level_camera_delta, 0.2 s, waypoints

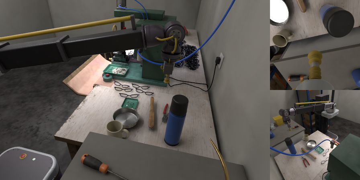R 136 352 588, 0 100 0, 97 0 -24, 40. Camera 700, 2 56 83, 100 -3 0

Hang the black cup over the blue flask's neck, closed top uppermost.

R497499500500500500500
